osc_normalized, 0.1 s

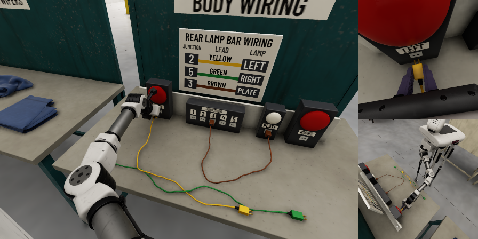R 832 502 59, 66 12 -74, 20 -98 1, 21. Base. Camera 246 41 604, 69 38 -62, 48 -88 0

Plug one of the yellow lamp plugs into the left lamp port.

[0.015, 0.002, -0.005, 0.000, 0.000, 0.000, 1.00, 0.000, 0.000, 0.000]
